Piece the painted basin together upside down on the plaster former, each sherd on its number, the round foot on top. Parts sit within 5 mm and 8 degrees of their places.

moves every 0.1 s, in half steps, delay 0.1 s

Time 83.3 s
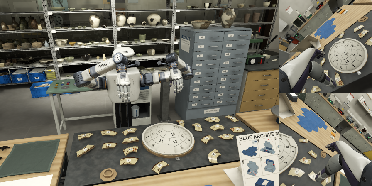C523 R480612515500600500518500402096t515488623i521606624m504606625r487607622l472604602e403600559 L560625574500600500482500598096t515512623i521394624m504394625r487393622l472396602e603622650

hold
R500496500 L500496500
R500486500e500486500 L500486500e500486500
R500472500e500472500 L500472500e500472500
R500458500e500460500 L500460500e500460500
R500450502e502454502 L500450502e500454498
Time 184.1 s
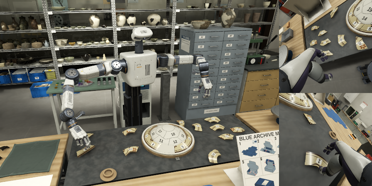C523 R409694503507600496576492436052t515513624i524581625m506580625r490540566l479539560e377605587 L626653608486594531459466585053t515488624i524419625m506419626r490460566l479461559e636603696

R504534500
R502522500
R500512500
hold
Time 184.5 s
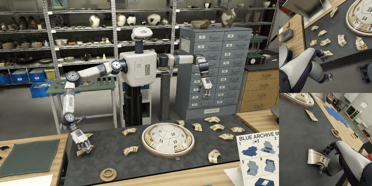C523 R410700502507600496576492436052t515513624i524581625m506580625r490540566l479539560e379609585 L626653608486594531459466585053t515488624i524419625m506419626r490460566l479461559e636603696

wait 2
Rt500505500i500495500m500495500
hold
Rt500505500i500495500m500495500
Rt500504500i500495500m500495500
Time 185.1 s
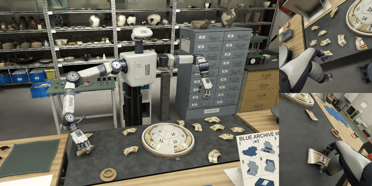C523 R410700502507600496576492436045t515516624i524577625m506576625r490540566l479539560e379610585 L626653608486594531459466585053t515488624i524419625m506419626r490460566l479461559e636603696

Rt500499500i500495500m500495500
Rt500501500i500499500m500499500
Rt501507499i500499499m500499499r500500499l500500499
Rt501513498i499498499m500498499r500500497l501500497
R500486500t501513498i499496499m500496499
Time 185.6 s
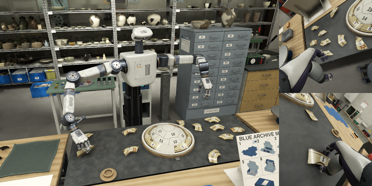C523 R410700502507600496576492436042t515517624i524574625m506574625r490540566l479539560e379610585 L626653608486594531459466585053t515488624i524419625m506419626r490460566l479461559e636603696

R502460500i499493499m500494498r500500497l501501497
R514436508500494500500r500500497l501501497
R536426522502484502500r500500497
R568436538502470504500m500494499r500500497l500500498
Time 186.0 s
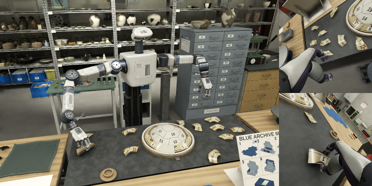C523 R411694503507600496577492437040t515519624i524574625m506574625r490540562l479540556e377606587 L625652608486594531459466585053t515488624i524419625m506419626r490460566l479461559e636603696

R596462556504458506500
R618484565504448508500r500501497l500500498
R624494569504442508500
R622496569504436510500
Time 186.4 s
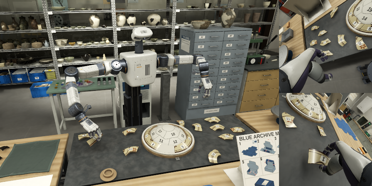C523 R429685513503600499592497460040t515519624i524574625m507574625r491540558l479540553e376603588 L625652608486594531459466585053t515488624i524419625m506419626r490460566l479461559e636603696

R624496571504430510500r499501499l500501499e526536460
R622496569500428510500
R624494571498424512500
R624496573498422512500r500501499l500501499
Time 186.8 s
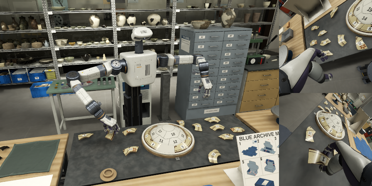C523 R453684527495600500600505506040t515519624i524574625m507574625r490542557l479541552e381610581 L625652608486594531459466585053t515488624i524419625m506419626r490460566l479461559e636603695

R624496573496420512500
R620496571494422510500e592546426
R620496573494422510500e604540426
R620496573492422508500e618538429
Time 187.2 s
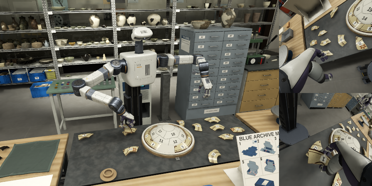C523 R478683542488599492580514558040t515519624i524574625m507574625r490542556l478542551e396620567 L625652608486594531459466585053t515488624i524419625m506419626r490460566l479461559e636603695

R620496575490424508500e630534435
R622496575490426506500
R620496575490430504500
R618496573492438502500
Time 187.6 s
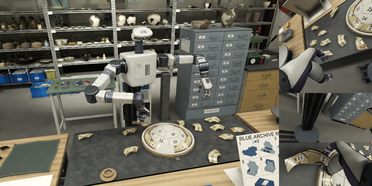C523 R503683557491597479537523590040t515519624i524574625m507574625r490542556l478542551e422627553 L625653608486594531459466585053t515488624i524419625m506419626r490460566l479461559e636603695

R618496573492442500500
R608498566492452500500
R598500558494460498500e624500503
R578508540496472498500
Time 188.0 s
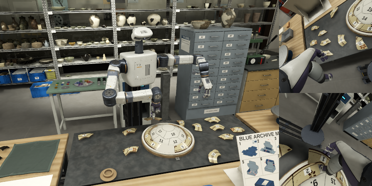C523 R527682571500596471498529596040t515519624i524574625m507574625r490542556l478542551e452631549 L626653608486594531459466585053t515488624i524419625m506419626r490460566l479461559e636603695

R552520514496482498500
R526522498498490498500
R508514496
hold
